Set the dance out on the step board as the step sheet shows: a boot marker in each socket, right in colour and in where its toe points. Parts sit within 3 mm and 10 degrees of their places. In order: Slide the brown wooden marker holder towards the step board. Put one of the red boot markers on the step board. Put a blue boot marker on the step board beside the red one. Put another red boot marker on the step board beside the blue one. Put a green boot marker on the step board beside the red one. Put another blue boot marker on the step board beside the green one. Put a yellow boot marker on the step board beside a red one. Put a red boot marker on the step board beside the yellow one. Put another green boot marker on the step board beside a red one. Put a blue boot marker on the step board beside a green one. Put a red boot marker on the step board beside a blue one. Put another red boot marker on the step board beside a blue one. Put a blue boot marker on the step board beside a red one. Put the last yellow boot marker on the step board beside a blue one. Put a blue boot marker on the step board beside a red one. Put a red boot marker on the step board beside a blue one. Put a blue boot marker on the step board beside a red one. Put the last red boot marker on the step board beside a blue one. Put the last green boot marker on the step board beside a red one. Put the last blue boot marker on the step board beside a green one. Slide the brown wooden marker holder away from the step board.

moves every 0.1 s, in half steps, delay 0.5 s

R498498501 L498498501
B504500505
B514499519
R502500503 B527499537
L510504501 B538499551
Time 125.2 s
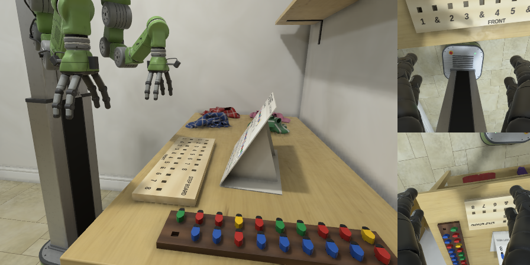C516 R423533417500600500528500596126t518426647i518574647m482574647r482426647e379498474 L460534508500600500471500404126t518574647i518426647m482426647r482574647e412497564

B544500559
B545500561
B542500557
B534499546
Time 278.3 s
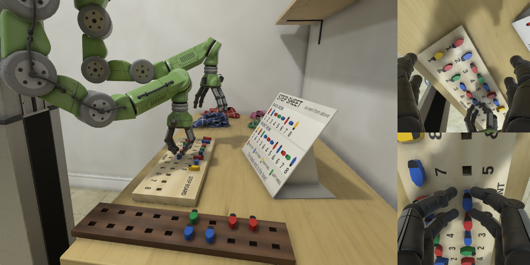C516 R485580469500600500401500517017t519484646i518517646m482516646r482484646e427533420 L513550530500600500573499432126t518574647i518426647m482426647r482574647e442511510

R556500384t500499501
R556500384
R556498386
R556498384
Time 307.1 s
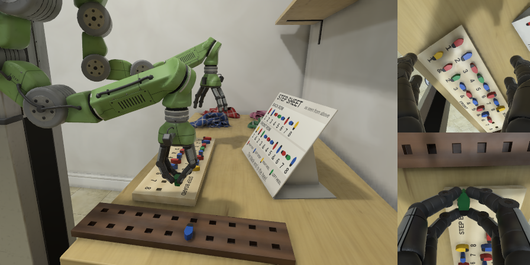C516 R484574407501600499401501517004t519490646i518511646m482511646r482489646e408529402 L513550529500600500573500432126t518574647i518426647m482426647r482574647e442512511

R490524516
hold
hold
hold
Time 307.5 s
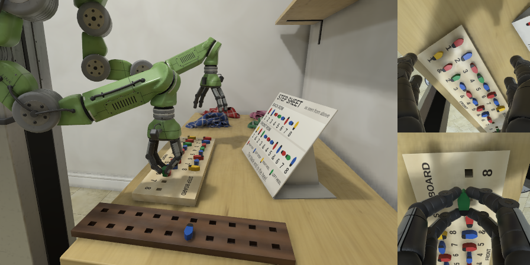C516 R475579424500600499401501517004t519490646i518511646m482511646r482489646e403532401 L513550529500600500573500432126t518574647i518426647m482426647r482574647e442512510

R499500498
R501502497
R501506497
R500508500
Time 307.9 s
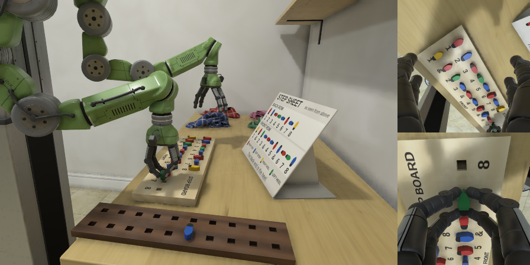C516 R474582426500600500401500517004t519490646i518511646m482511646r482489646e402534401 L513550529500600500573499432126t518574647i518426647m482426647r482574647e442512511

R498508501
R497510499
R499510498
R499510498
R497510499
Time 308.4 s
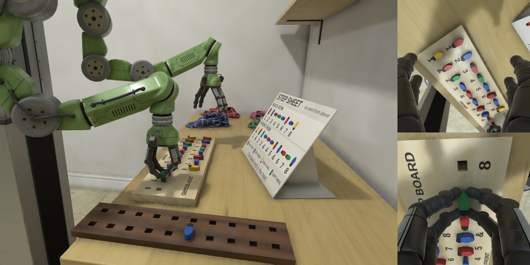C516 R474584426500600500401500516004t519490646i518511646m482511646r482489646e402534401 L513550529500600500573499432126t518574647i518426647m482426647r482574647e442512511

R497508499
R498504501
hold
hold
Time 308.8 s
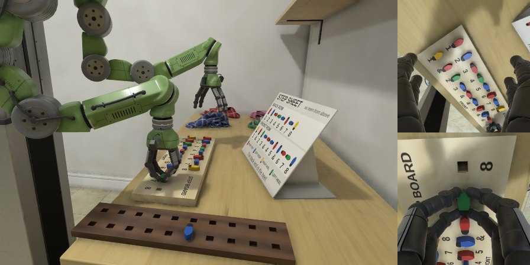C516 R474586426500600500401500517004t519490646i518511646m482511646r482490646e402535401 L513550529500600500573499432126t518574647i518426647m482426647r482574647e442512511

R497498499t500508496i500488495m500487494r500514494
Rt500503499i500495498m500495498r500505498
Rt500499500i500501500m500501500r500499500
Rt500499500i500501500m500501500r500499500
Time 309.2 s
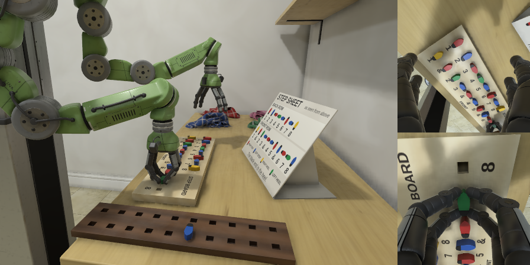C516 R474587426500600500401500517004t519490646i518511646m482511646r482490646e402536401 L513550529500600500573499432126t518574647i518426647m482426647r482574647e442512511

Rt500498500i500501500m500501500r500499500
R499496498t500498500i500502500m500502500r500498500
R500486500t500496500i500504500m500504500r500496500
R499476498
R505470490i500502500r500497500
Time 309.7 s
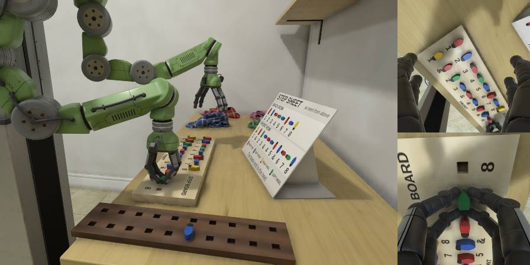C516 R474587426500600500401500517008t519488646i518512646m482513647r482488647e402536401 L513550529500600500573499432126t518574647i518426647m482426647r482574647e442512511

R516468478t500499500i500501500
R530474457t500499500
R540480435i500501500
R544490415
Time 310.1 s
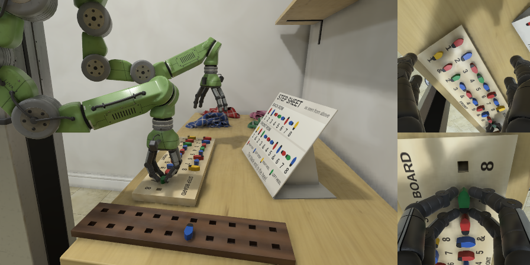C516 R474584425500600500401500517015t519485646i518516646m482516647r482485647e402535401 L513550529500600500573499432126t518574647i518426647m482426647r482574647e442512511

R544496400
R539498391
R531500387
R527500387
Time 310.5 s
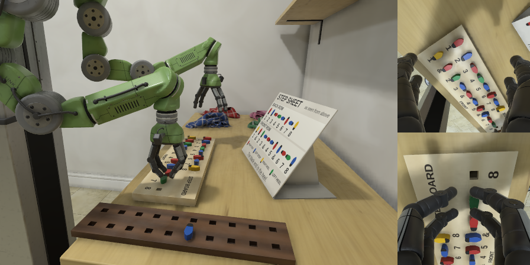C516 R481579416500600501401500517017t519483646i518516646m482517647r482483647e406532402 L513550529500600500573499432126t518574647i518426647m482426647r482574647e442512511

R523502388
R521514399
R517526415
R513528441
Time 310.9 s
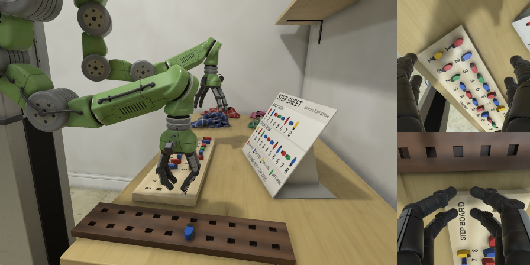C516 R488578396500600501401499517018t519483646i518517646m482517647r482483647e412531401 L513550529500600500573499432126t518574647i518426647m482426647r482574647e442512511

R508526466
R502516485
hold
hold
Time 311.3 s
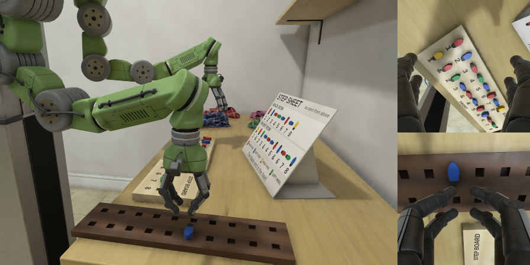C516 R494581371500600501401499517018t519483646i518517646m482517647r482483647e422530395 L513550529501600500573499432126t518574647i518426647m482426647r482574647e442512511

hold
R500512500t500502501i500498501m500497500r500503500
R502524499t500504501i500496501m500495500r500506500
R502518499t500505500i500495500m500495500
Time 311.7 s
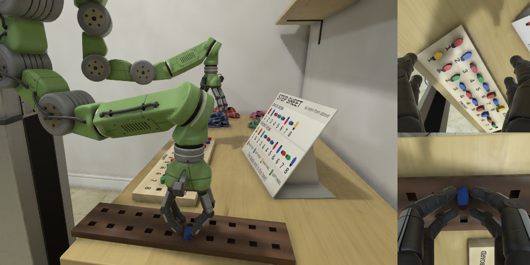C516 R495585366500600500401500517018t519483646i518517646m482517647r482483647e423531394 L513550529500600500573499432126t518574647i518426647m482426647r482574647e442512510

R500506500t500506500i500494500m500494500r500506500
R496502501t500506500i500494500m500494500r500506500
Rt500501499i500498499m500498499r500502499
Rt499505497i500492496m500492496r500509496
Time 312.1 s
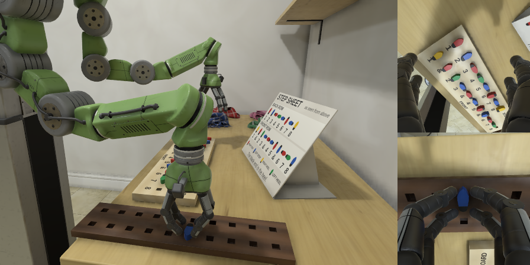C516 R495588366500600500401500517014t519485647i518516647m482515647r482485647e424532394 L513550529500600500573499432126t518574647i518426647m482426647r482574647e442512510

R498500501t499509495i500486493m500486493r500515493
R499486498t500512494i500483492m500482491r500518491
R499470498m500483492
R498456501t500511495r500517492
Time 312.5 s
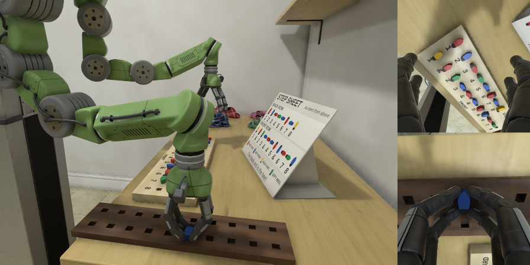C516 R496589366500600500401500517007t519489648i518512648m482512648r482488648e424532394 L513550529500600500573499432126t518574647i518426647m482426647r482574647e442512510

R499448503500498500500
R497454511500488500500
R495464525500474500500
R499474549500454500500
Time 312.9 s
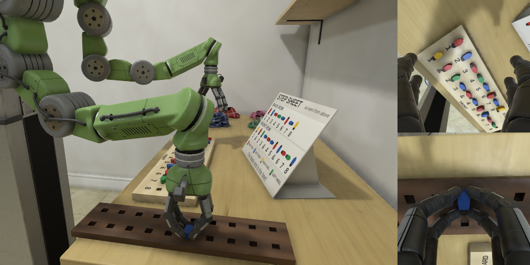C516 R496586366500600500401500517005t519490646i518511646m482511646r482490646e424531394 L513550529500600500573500432126t518574647i518426647m482426647r482574647e442512511

R501486571501438502500
R506494592501432502500
R507498609500428500500
R499498609502428499500
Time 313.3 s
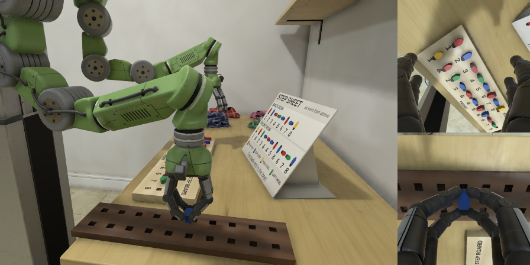C516 R495576369501600500400501507005t519490646i518511646m482511646r482490646e423528394 L513550529500600500573500432126t518574647i518426647m482426647r482574647e442512510

R486500603503430501500
R464500591502430499500
R438502576502430499500
R416512554503430501500
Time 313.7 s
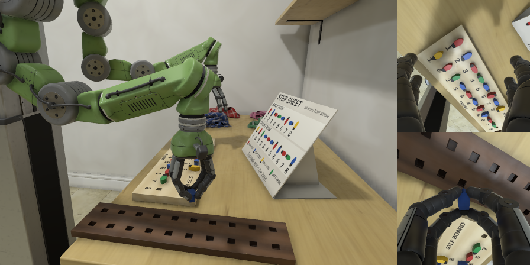C516 R497574385500600499407500464005t519490646i518511646m482511646r482490646e422526398 L513550529500600500573500432126t518574647i518426647m482426647r482574647e442512510

R405526532503432501500
R419534515503448501500
R442536504503466501500
R470524499500482500500
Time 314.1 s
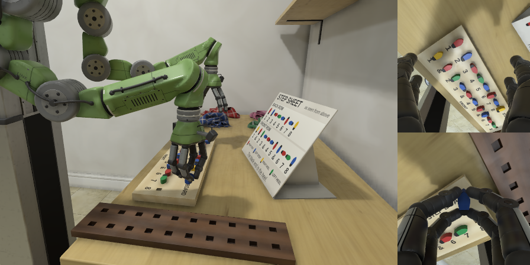C516 R490575409500600499445499417005t519490646i518511646m482511646r482490646e414525402 L513550529500600500573500432126t518574647i518426647m482426647r482574647e442512510

R489510499500496500500
hold
hold
hold
